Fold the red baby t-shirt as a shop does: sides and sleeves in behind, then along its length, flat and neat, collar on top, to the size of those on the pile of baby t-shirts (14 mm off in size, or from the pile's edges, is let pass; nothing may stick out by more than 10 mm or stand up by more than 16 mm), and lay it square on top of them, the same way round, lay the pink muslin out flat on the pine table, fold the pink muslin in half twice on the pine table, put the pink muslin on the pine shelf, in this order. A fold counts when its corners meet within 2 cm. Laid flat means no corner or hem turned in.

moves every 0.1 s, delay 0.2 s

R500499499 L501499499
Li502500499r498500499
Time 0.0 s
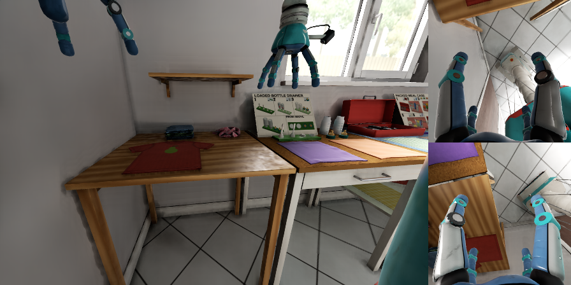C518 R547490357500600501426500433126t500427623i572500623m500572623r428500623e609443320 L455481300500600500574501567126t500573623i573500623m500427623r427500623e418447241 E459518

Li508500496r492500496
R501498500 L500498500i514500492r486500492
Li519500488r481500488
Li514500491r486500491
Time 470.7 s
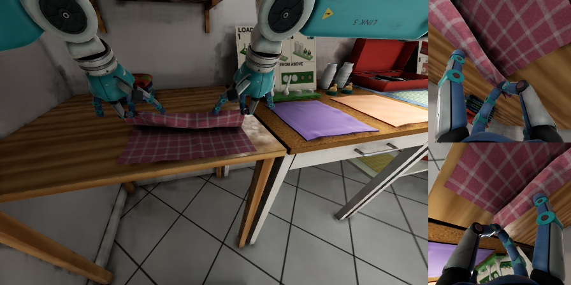C537 R519538343493591541485458589000t500493621i575500622m500504619r417500619e594489309 L446539337493591542515542411000t500507621i577500622m500494620r424500622e395499268 E489537

R503509486505500501500 L501508487506500500500
R503510486506500501500 L502509487506500500500
R502510487506501501500 L502509488505500501500
R502509488505501501500 L502508489505500501500
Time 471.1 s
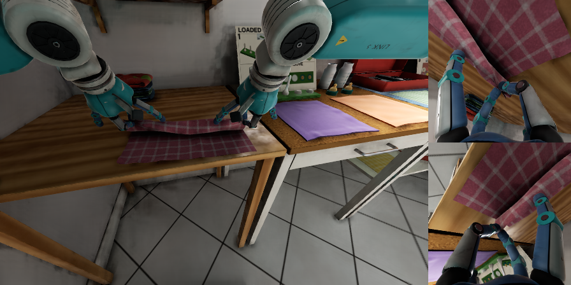C537 R520543337491587549486450586000t500493621i575500622m500504619r417500619e597493307 L446544332492587549514550414000t500507621i577500622m500494620r424500622e393503264 E489537

R502508488504500500500 L501508490505500501500e496505493
R501506491504500500500 L501506492504500501500
R501504493 L501504494
R501501496501500501500 L501501497501500500500
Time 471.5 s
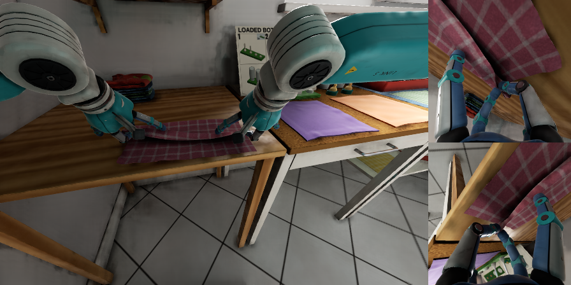C537 R521548333491583555486444582000t500493621i575500622m500504619r417500619e598497305 L447548328491583555513556418000t500507621i577500622m500494620r424500622e391507260 E489537

hold
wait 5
R500497500
hold
hold
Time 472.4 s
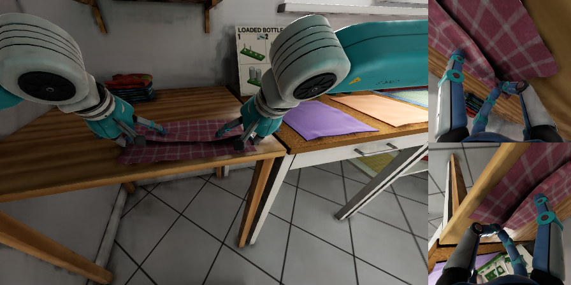C537 R521549331490582556487443581000t500493621i575500622m500504619r417500619e599499304 L447549327491582556513557419000t500507621i577500622m500494620r424500622e391508259 E489537

hold
Rt500506496i502500499m500493496r497500498 L500497499t500494496i501500499m500509494r498500499
R500497499t500494500i509500495m500507501r496500497 L500496499t500507500i509500495m500495500r490500495
R500495499t500479502i514500492m500523504r492500494 L500495499t500521502i512500493m500479503r487500492
R500494499t500476502i516500490m500529505r487500490 L500495499t500524503i511500493m500473504r484500489
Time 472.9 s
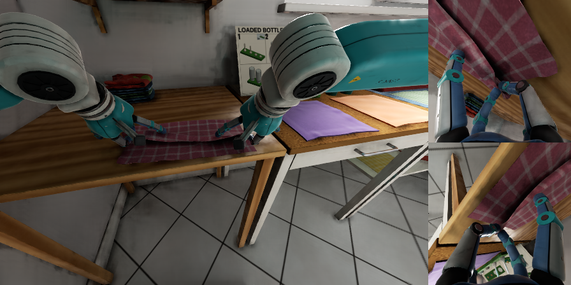C537 R521548332490582556487443581000t500492621i576500621m500504619r417500619e599499304 L447549327491582556513557419000t500507621i578500621m500494620r423500622e391508259 E489537

Ri513500491 Lt500519502i510500493r488500491
Ri508500494 Li508500493r491500493
Rt500497500m500505500r497500497 Lt500503500i506500495
Ri502500498r499500499
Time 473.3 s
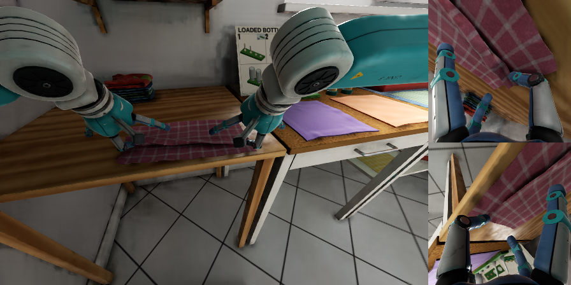C537 R521547331490582556487443581048t500469623i593500611m500530623r406500611e599498304 L447548327491582556513557419048t500531623i591500613m500470623r407500611e390507259 E489537

Rr499500499 Li502500498
hold
R500498500t500504500m500496500 L500497500t500495500m500504500
R500496501497500499500t500512500m500488500 L500495502497500500500t500487500m500512500
R499494502492500498500t500512500m500488500 L499493505492500499500t500487500m500512500
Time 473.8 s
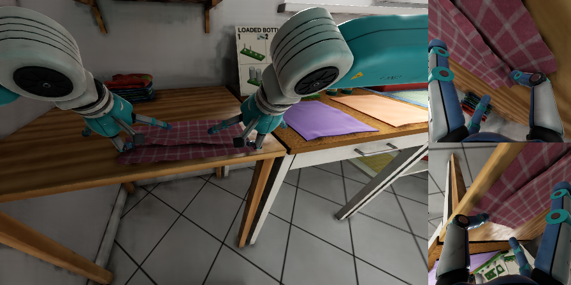C537 R521547331490582556487443581053t500467623i596500608m500533623r404500609e599498304 L447548327491582556513557419052t500533623i596500609m500467623r404500609e390507259 E489537

R498492504488500498500t500512500m500487500e495493505 L499491508488500498500t500488500m500513500
R498493505485500498500t500502499m500496498 L499491509485500497500t500497499m500505499
R498494505483500497500t500507497i498500502m500490496r502500502 L498492509483500497500t500492497i498500502m500511496r502500502
R498496504483500497500t500501500i500500501m500498500r500500499 L498495508483500498500t500498499i501500500m500502499r500500499
